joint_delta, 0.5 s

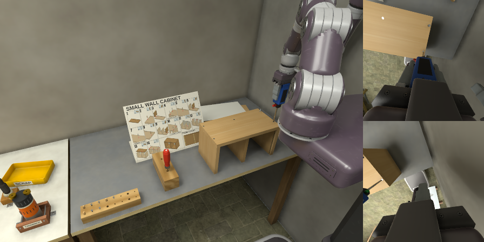R joints 15 33 17 116 1 15 -4, 377 -275 1124, 0 0 -100, -20 -98 0, 0. L joints -38 35 35 69 -1 41 40, 420 -87 1137, 0 1 -100, 3 -100 -1, 46. Torso joints 966. Base. Camera -296 682 1659, 77 -29 -57, -36 -93 -2

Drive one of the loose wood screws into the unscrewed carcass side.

R500497501504500498499500 L501463497522506512483490 B500500500
